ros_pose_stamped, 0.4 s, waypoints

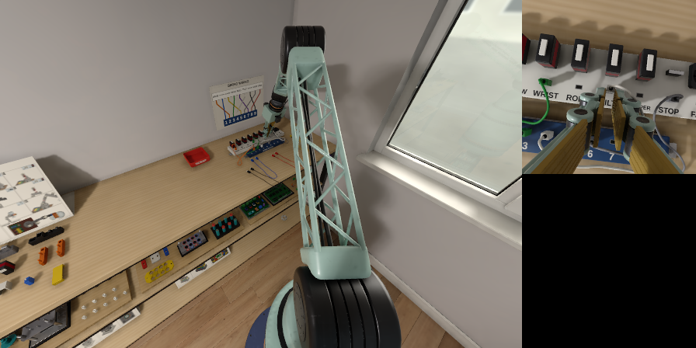R 946 -559 67, 35 0 -94, 0 -100 0, 11. Base. Camera 47 160 752, 59 -44 -68, -60 -80 0
pose: {position: {x: 0.9464, y: -0.5592, z: 0.0674}, orientation: {x: -0.984, y: 0.002, z: -0.178, w: 0.000}}
gripper: {position: 0.0107}
base: {forward: 0.0000, left: 0.0000, turn_left: 0.000}

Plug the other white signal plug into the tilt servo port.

pose: {position: {x: 0.9457, y: -0.5599, z: 0.0617}, orientation: {x: -0.984, y: 0.002, z: -0.178, w: 0.001}}
gripper: {position: 0.0000}
base: {forward: 0.0000, left: -0.0002, turn_left: 0.000}
